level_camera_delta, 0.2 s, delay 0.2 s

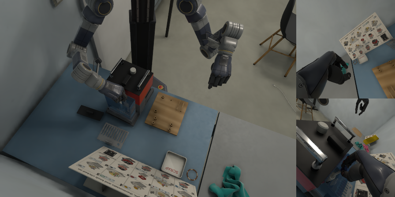R -115 864 475, 13 99 -1, 97 -13 -20, 8, tips 14 35 124, 24 56 125, 5 60 124, -10 43 56, -22 42 51. L 305 723 473, -8 96 -25, 26 26 93, 6, tips 15 -32 124, 16 -62 126, 7 -44 74, -10 -40 66, -21 -39 59. Base. Camera 1068, 3 88 48, 100 -4 0

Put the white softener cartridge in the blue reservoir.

R501510500500500500492t503519494i498490496m500491496r500500500l500500500 L500500500500500500499t500500500i500500500m500500500r500500500l500500500 B500500500
